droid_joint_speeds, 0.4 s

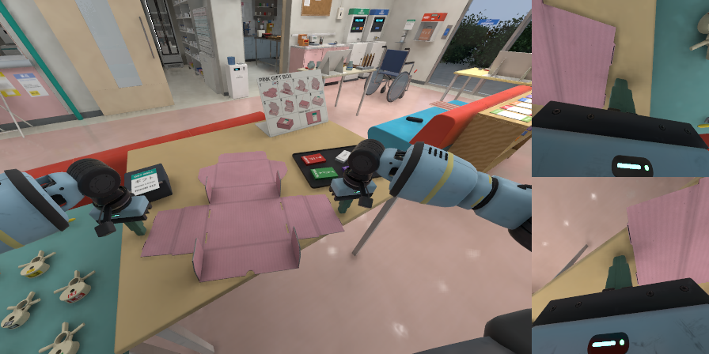R joints 104 54 -78 96 79 -88 44, 537 -320 792, 1 0 -100, 3 100 0, 0. L joints 111 49 -87 91 83 -84 40, 560 301 792, 1 0 -100, 3 100 0, 0. Torso joints 343. Base. Head -9 41. Camera 217 -14 1252, 74 -12 -66, -16 -99 0

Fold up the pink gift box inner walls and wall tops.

[0.07, -0.05, -0.07, 0.01, 0.03, 0.00, 0.07, 1.00, 0.01, -0.05, 0.01, 0.03, 0.00, -0.02, 0.07, 1.00, 0.002, 0.000, 0.000, 0.000, 0.00, 0.00]
